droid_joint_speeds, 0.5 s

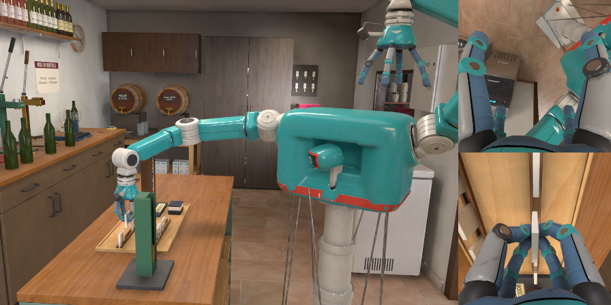R joints 48 75 -57 65 90 -77 101, 463 -594 78, 0 0 -100, -23 -97 0, 7, tips 0 -10 122, 11 0 122, 0 10 123, -11 0 122. L joints 135 64 -75 93 -40 115 -20, 298 192 570, 0 0 -100, 0 -100 0, 126, tips 0 73 123, 73 0 123, 0 -73 123, -73 0 123. Torso joints 568. Base. Camera 1268 394 574, -80 -56 -20, -57 82 2

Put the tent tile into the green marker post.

[0.41, 0.02, 0.01, 0.23, 0.01, -0.41, 0.34, 1.00, 0.000, 0.000, 0.000, 0.000, 0.000, 0.000, 0.000, 0.000, 0.000, 0.000, 0.000, 0.000, 0.00, 0.00, 0.00, 0.00, 0.00, 0.00, 0.00, 0.00, 0.000, 0.000, 0.000, 0.000, 0.000, 0.000, 0.000, 0.000, 0.000, 0.000, 0.000, 0.000, 0.000, 0.000, 0.000, 0.000]
